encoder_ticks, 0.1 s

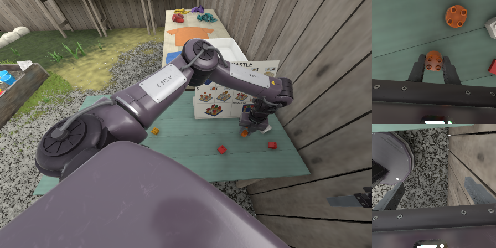R joints 152 54 -142 122 -75 28 101, 403 -282 222, 0 0 -100, 70 -71 0, 110. L joints 95 3 -115 64 -69 15 -5, 557 15 41, 1 0 -100, 38 -92 0, 30. Torso joints 637. Base. Head 39 55. Camera 112 42 596, 44 36 -82, 63 -78 0
3773,2665,431,3439,1191,2366,3201,110,3131,2087,738,2780,1263,2214,1993,30,637,0,0,2048,2494,2679

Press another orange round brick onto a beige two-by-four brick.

3773,2665,432,3440,1192,2365,3203,110,3177,2205,756,2922,1248,2192,2004,0,637,0,0,2048,2493,2678
